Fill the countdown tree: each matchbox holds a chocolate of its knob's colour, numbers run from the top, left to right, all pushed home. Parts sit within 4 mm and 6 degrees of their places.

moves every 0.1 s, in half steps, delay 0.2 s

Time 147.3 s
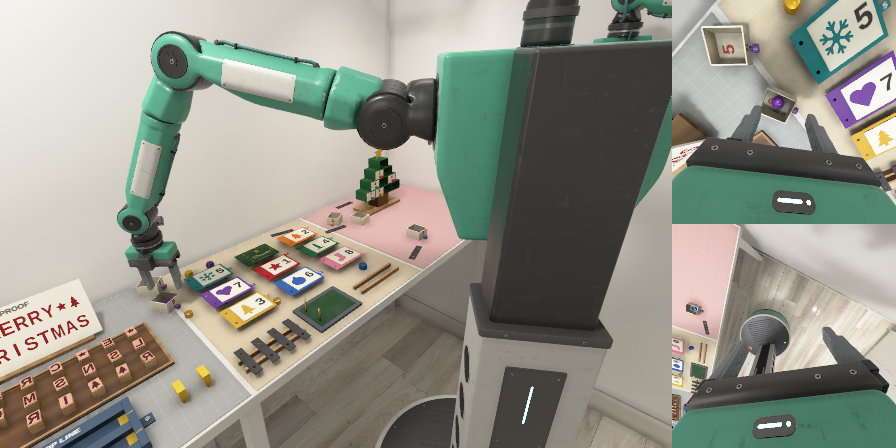C526 R681532500500600500598500479110e736492426 L381633446500599511600500502066e429498437

L508502499512466501500
L507502498512464504500
L507500498512466504500
L505500496512466504500
L504500498511466505500
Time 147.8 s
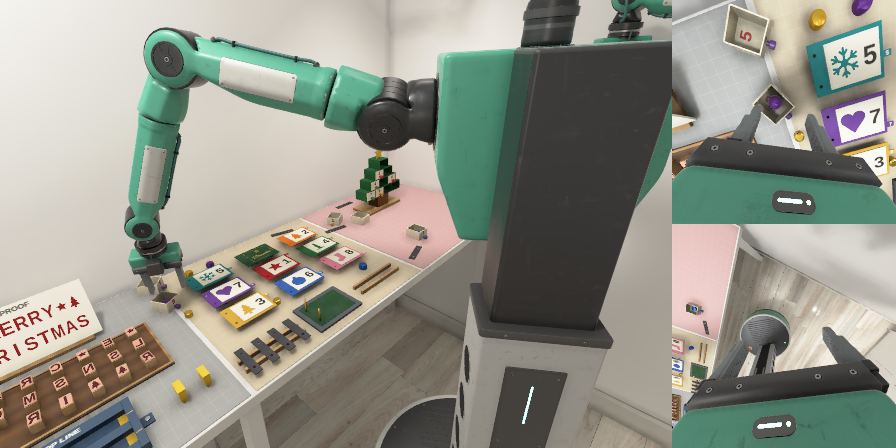C526 R681532500500600500598500479110e736492426 L382634446493598521594500535066e429497431

L504500498510466507500
L504500498510466507500
L504500495510466507500
L504500495510466507500
L504500495508466509500
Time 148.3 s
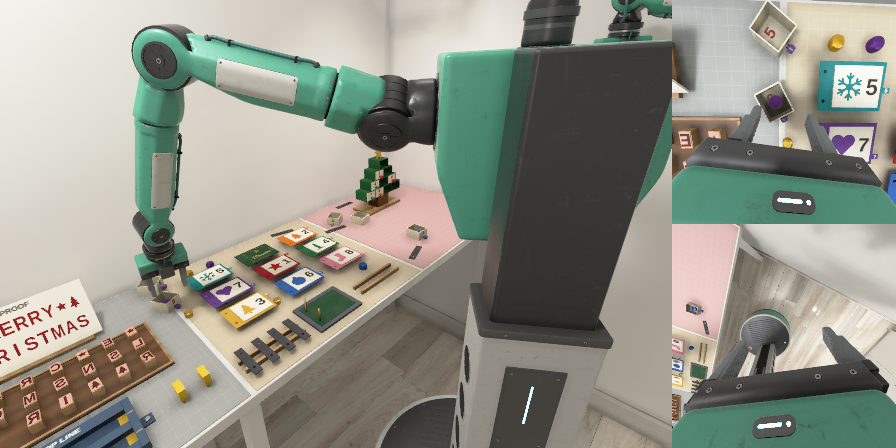C526 R681532500500600500598500479110e736492426 L383635446481595525580500561066e429496423

L505502494508466509500
L505502494508466509500
L505500494507466510500
L505500494506466509500
L504500495506468509500
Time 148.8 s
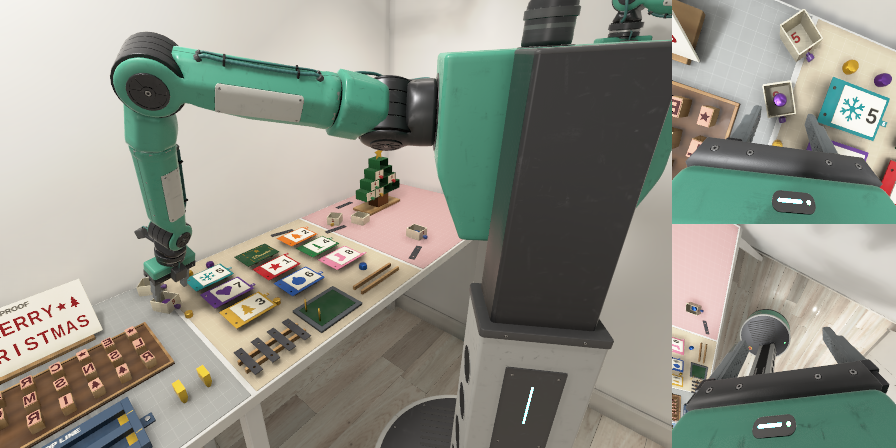C526 R681532500500600500598500479110e736492426 L384635445465591523556500583066e430503398

L502500497504472508500
L504500495502478507500
L502500497502484507500
L502500497502490504500
hold
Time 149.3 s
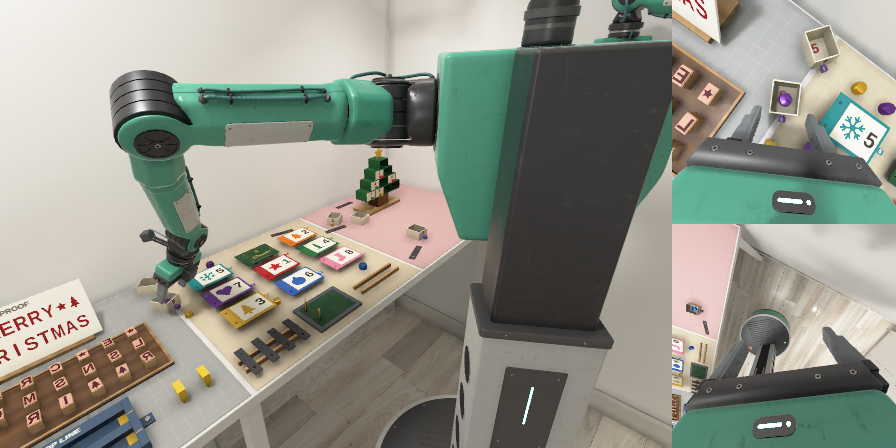C526 R681532500500600500598500479110e736492426 L385636444453587515531500595066e435517379

hold
hold
L496508502500502500500
L492522504
L490534503
L489540502
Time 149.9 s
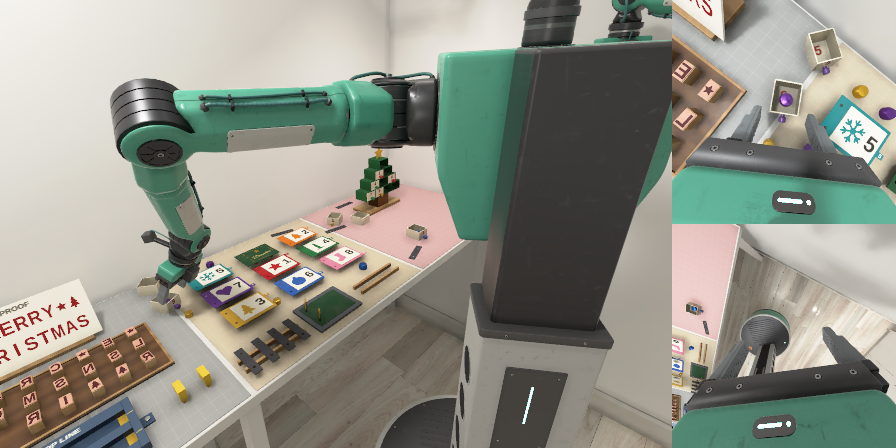C526 R681532500500600500598500479110e736492426 L384637444452587515530500595066e435520380

L493534500
L497520500
L500508497
hold
hold
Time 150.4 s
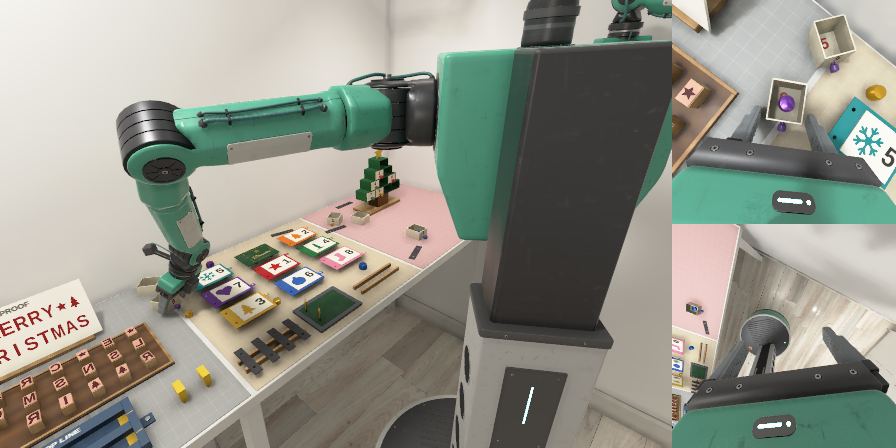C526 R681532500500600500598500479110e736492426 L382646445452587515530500595066e433526382

L501496498500500500478
hold
hold
hold
hold
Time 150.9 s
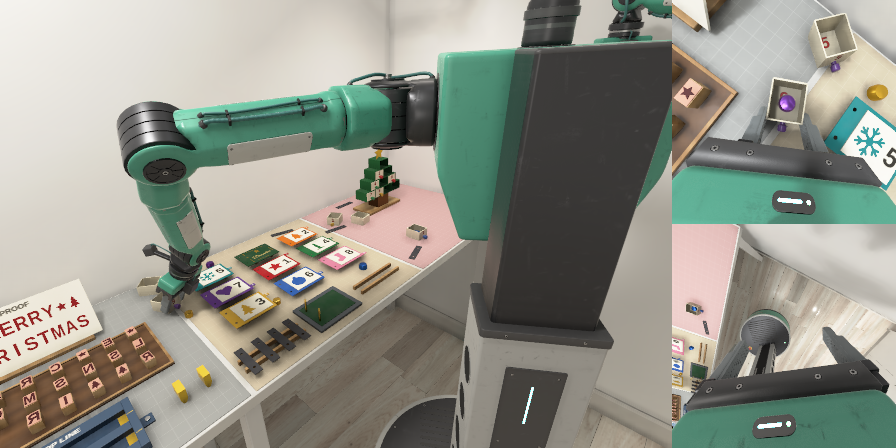C526 R681532500500600500598500479110e736492426 L382646445452587515530500595047e433526382

hold
L501482498
L503462500
L508436503
L520422510
L549440528500502500500
L574472547502506501500
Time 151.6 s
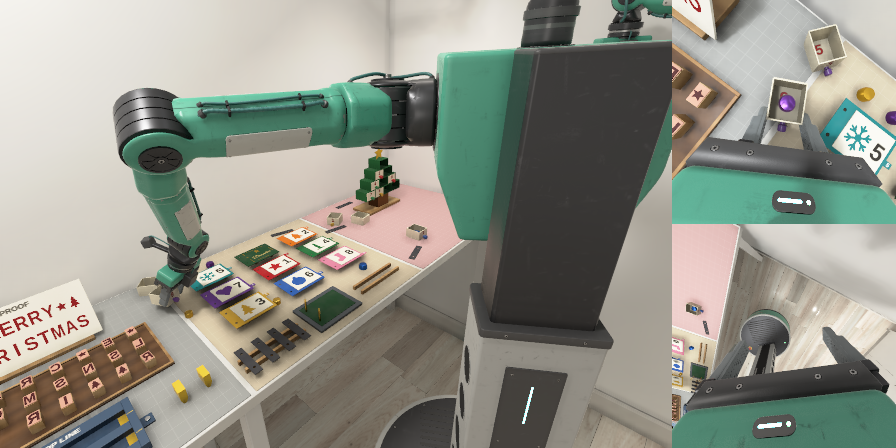C526 R681532500500600500598500479110e736492426 L383636446453587515530500595047e435516381

L587492557502506501500
L593498559500506500500
L595500557500508500500
L595498557500508500500
L595498560501506498500
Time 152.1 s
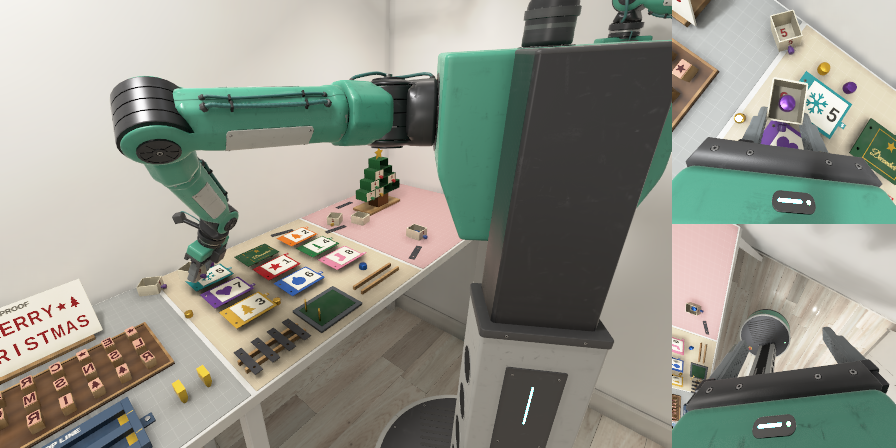C526 R681532500500600500598500479110e736492426 L405630459453587517535500594047e434519382

L595500557501506498500
L595500557500508500500e476532557
L593498559500508500500e477528572
L593496559500506500500e470504605
Re500498500 L593498559500506500500e473484634
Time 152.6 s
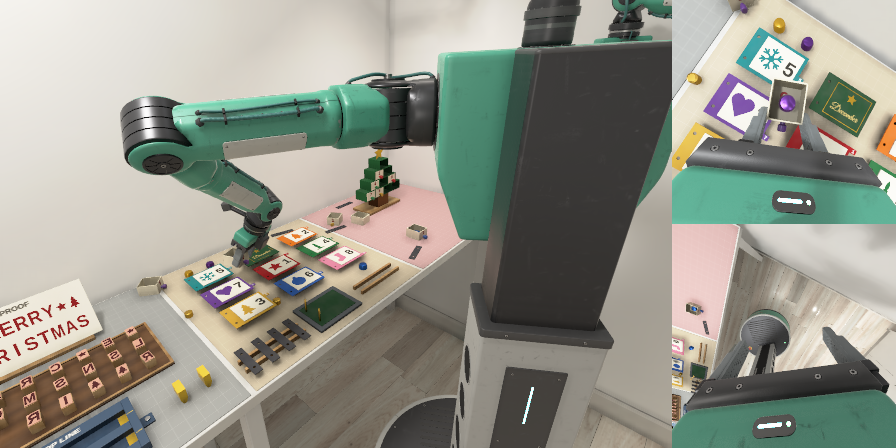C526 R681532500500600500598500479110e736492426 L428630474454586520541500591047e429526392

L593500559500508500500e484482647
Re500500500 L595500557501508498500e493496644
L596498555501506498500
L596500555500506500500
L593498559500508500500
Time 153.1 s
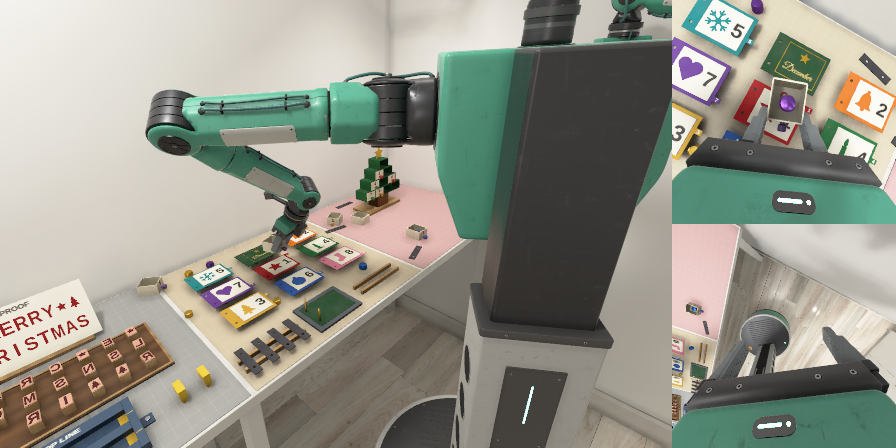C526 R681532500500600500598500479110e736492426 L456630492456587524547500588047e424526434

L592498560500508500500
L590498564500506500500
L589498565501506498500
L587498567501508498500
L583498569500508500500e560518604
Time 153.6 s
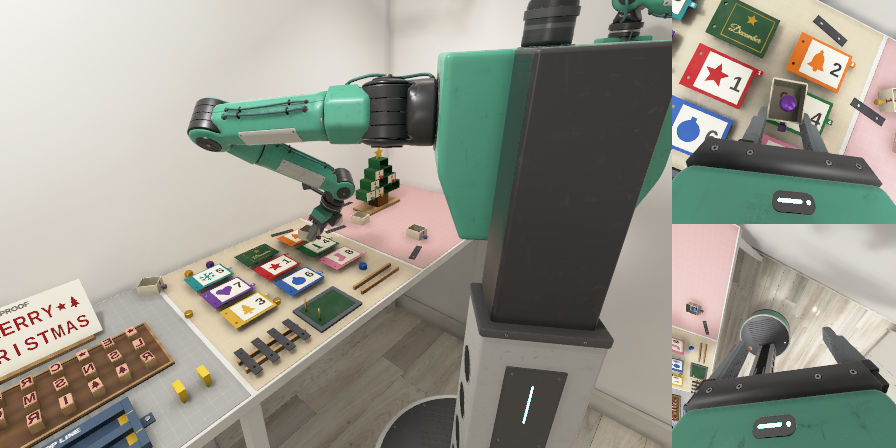C526 R681532500500600500598500479110e736492426 L482630509457586526553500585047e433534466

L582498570500508500500e565510600
L583496573501506498500
L583498573501506498500
L581498572500508500500
L581498572500508500500e572508571
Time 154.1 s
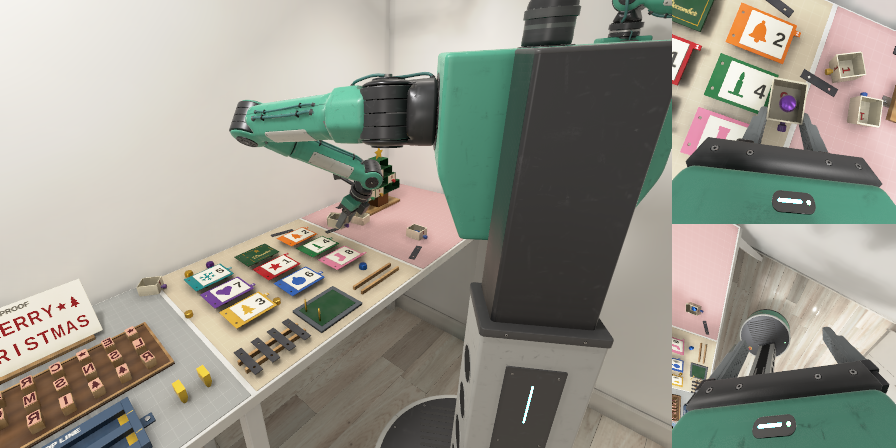C526 R681532500500600500598500479110e736491426 L505630528459587529558500581047e450538491

L581498572501508498500e576504566
L584498572501508498500
L583496573500506500500
L581498572500506500500
L581498572503508500500e586510546
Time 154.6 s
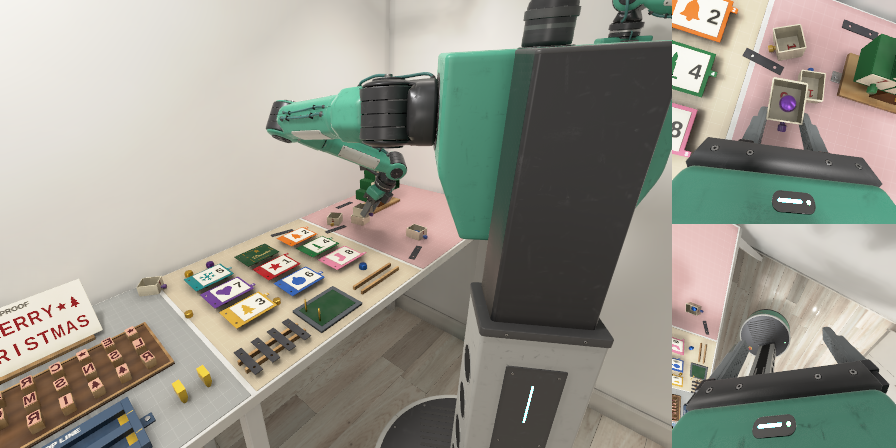C526 R681532500500600500598500479110e736492426 L528630549462587531564500577047e471541508

L581498572503508500500e586506541
L581496572500508500500e592510538
L581498572500508500500e589510531
L578498572501508498500e590512526
L567496574501506498500e583512519
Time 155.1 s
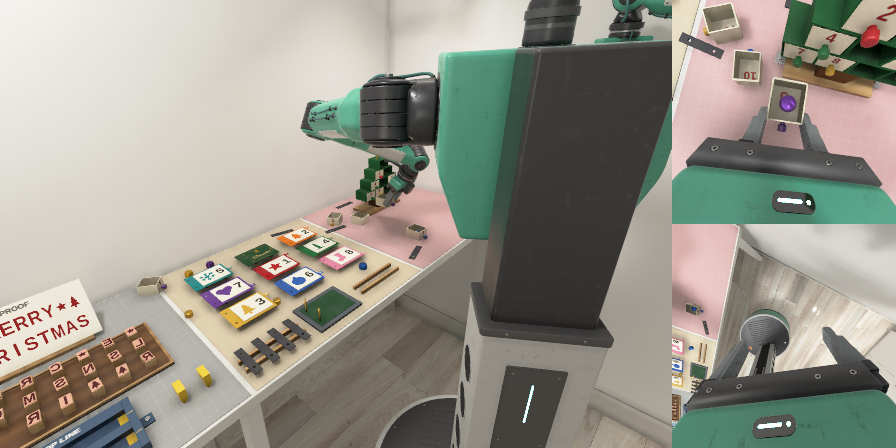C526 R682532500500600500598500479110e736492426 L548629567463587534568500573047e490542517

L549498571501506498500e572512513
L516498556503506500500
L490498537
L483498517500502500500
hold
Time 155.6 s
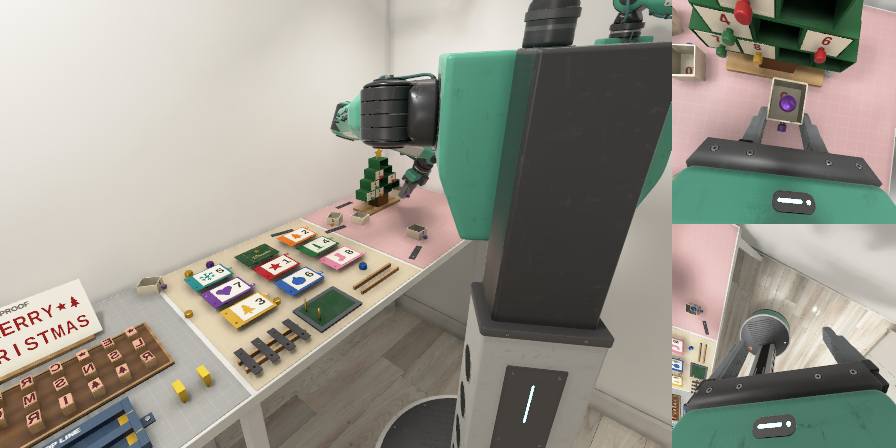C526 R682532500500600500598500479110e736492426 L564629587465587536572500569047e509545522

hold
hold
hold
L498498499
L493498502
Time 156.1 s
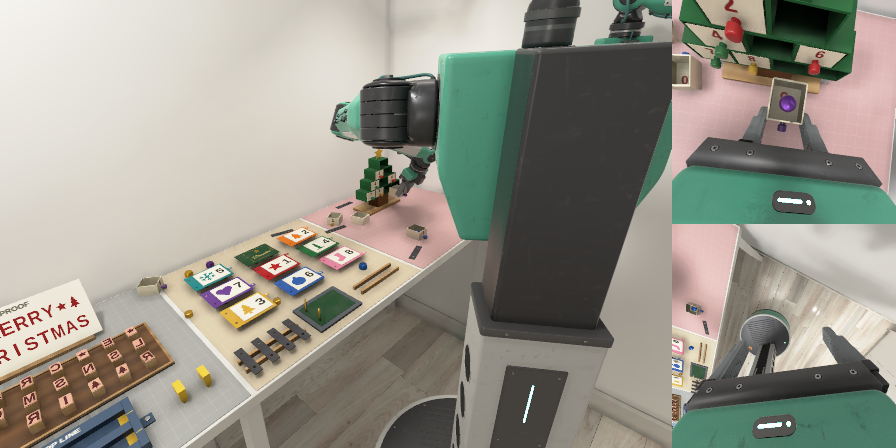C526 R682532500500600500598500479110e736492426 L562629588466587536573500569047e508545521

L485498511501498498500
L477498518501496498500
L473498523
L480498517
hold
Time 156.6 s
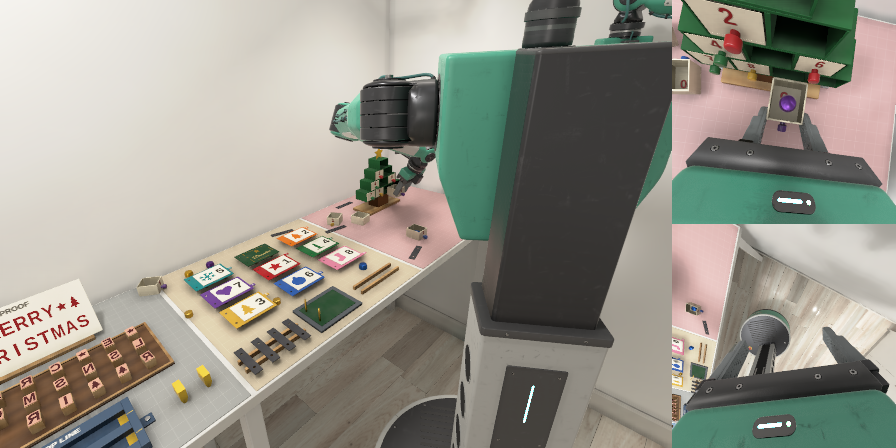C526 R682532500500600500598500479110e736492426 L559629592466587536571499570047e507545521

L497498500500500500500
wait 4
L497498498
hold
hold
hold
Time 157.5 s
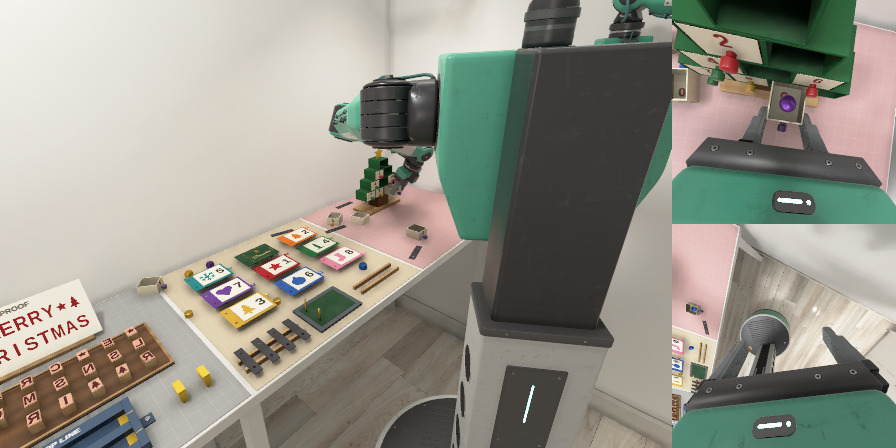C526 R682532500500600500598500479110e736492426 L557629594466587536571500570047e507545521

L485498511
L472498524
L472498524e504498501
L481498516500500500510
L490498507500500500508
L496498499
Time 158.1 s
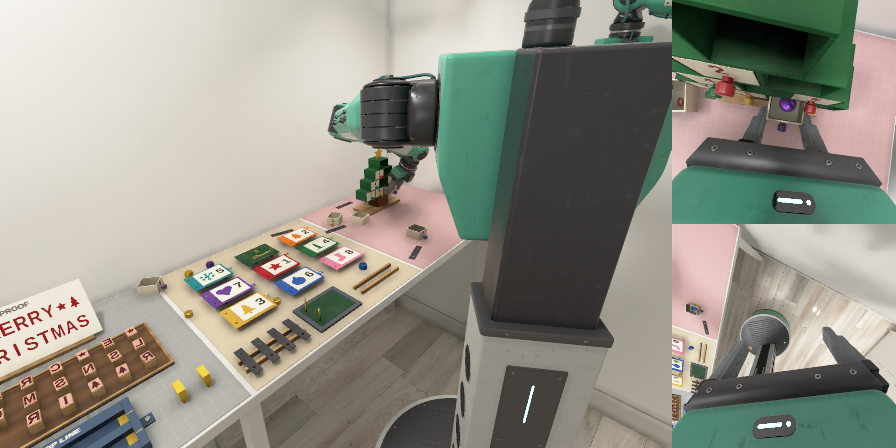C526 R682532500500600500598500479110e736492426 L553629598466587535571500570047e506545521

hold
L502498494502500501500
L522502474510500507500
L542506456517500515500
L533504465512500511500
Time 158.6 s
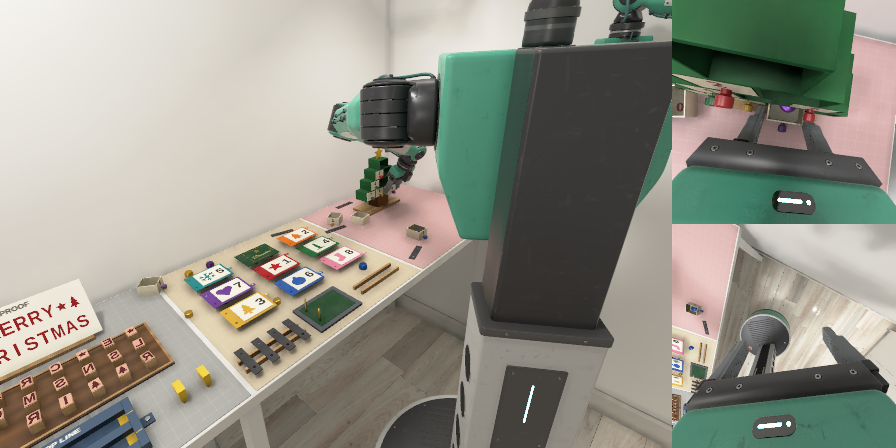C526 R682532500500600500598500479110e736492426 L552629598464586536571500570055e507545521

hold
hold
L498498499500500500469
L498498499
hold
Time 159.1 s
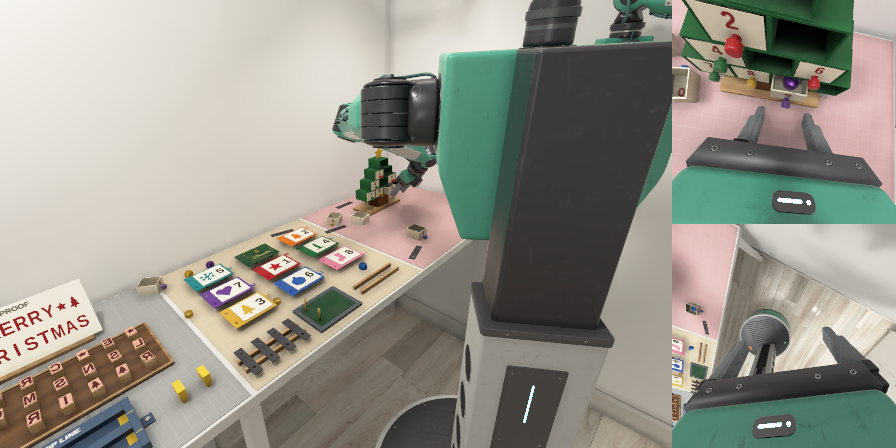C526 R682532500500600500598500479110e736492426 L558630592459581542571499570055e510546521

hold
L496498499
L486498509
L475498521
L472498524
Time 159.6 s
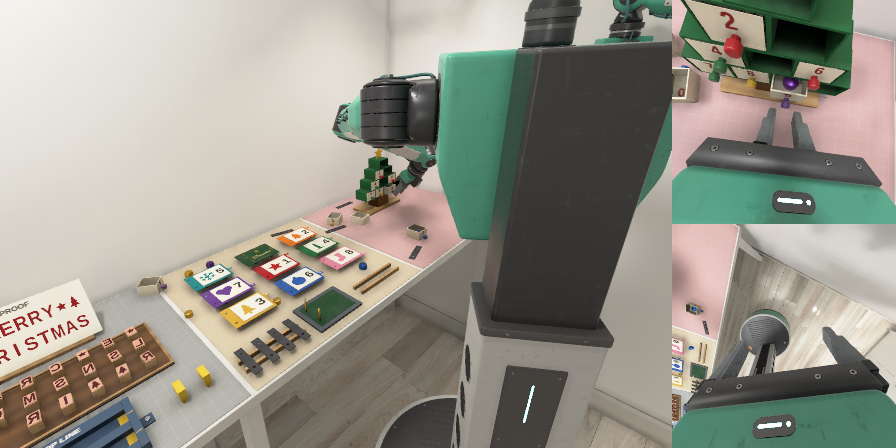C526 R682532500500600500598500479110e736492426 L558630593459581542571500570024e510546521

L476498522
L480498517e504498501
L483498513
hold
L496500499
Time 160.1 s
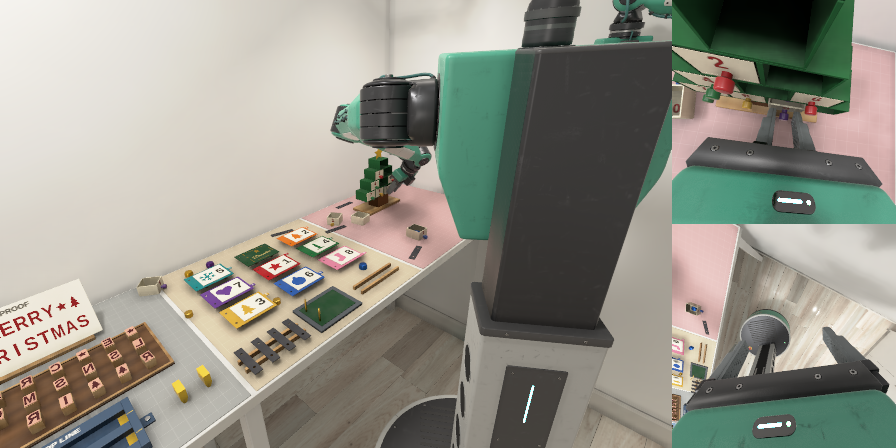C526 R682532500500600500598500479110e736492426 L552630599459581542571500570024e509546521

hold
hold
L509498487
L524498471
L540498445
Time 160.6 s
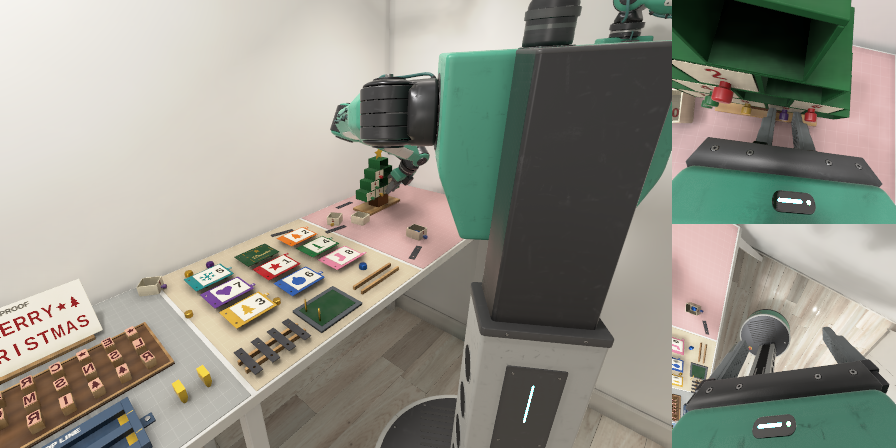C526 R682532500500600500598500479110e736492426 L551630599459581542571500570024e508546521

L545498422500500500540e506500502
L537502403502500501540e497496500
L524504393502500501536e487500498
L516506390e485506497
L515508389500500500500e492510497
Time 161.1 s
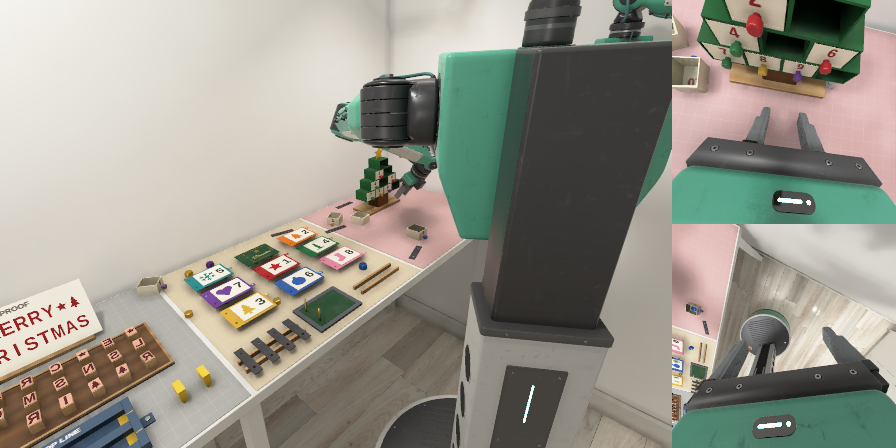C526 R682532500500600500598500479110e736492426 L561631583459581543571499570051e508545521

L516508390e500514497
L516506390500500503500e507518498
L516506390e510520497
L516506390e514522498
L515506392e520526497
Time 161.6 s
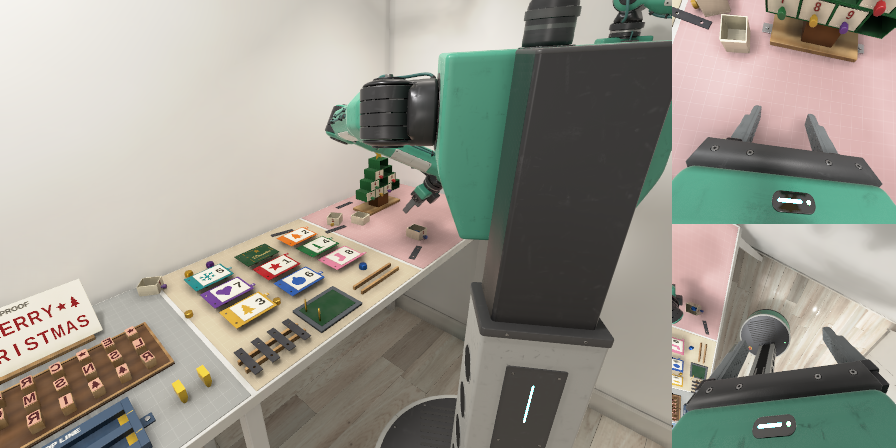C526 R682532500500600500598500479110e736492426 L566633550458579544572500570066e505548520

L513506401502500501500e522528497
L511504424e522524497
L507502450e517516497
L501500476
hold
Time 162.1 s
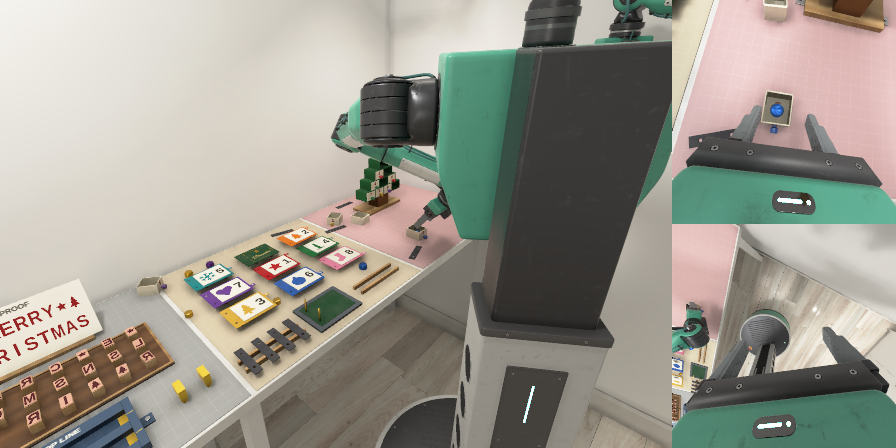C526 R682532500500600500598500479110e736492426 L570634527458579545572499569066e509553520

L498500499
hold
hold
hold
L496510502
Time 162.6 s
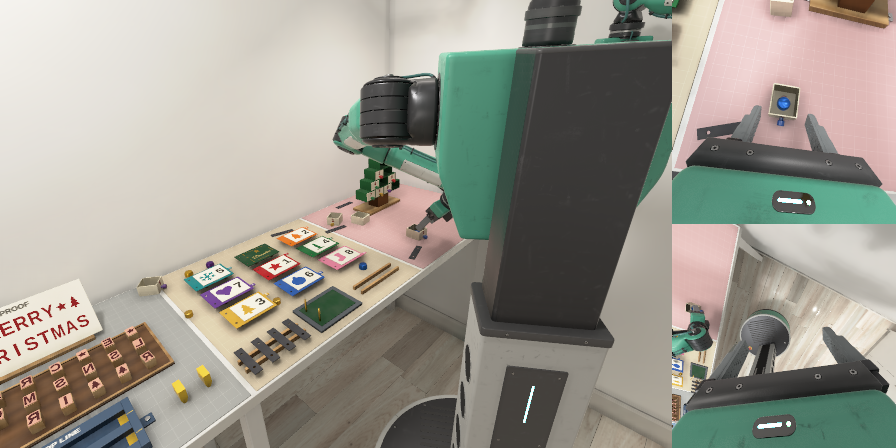C526 R682532500500600500598500479110e736492426 L570635524457579544572500569066e510554519

L494524505499500502500
L491536506
L491542506
L492534501
L494520501e506506499
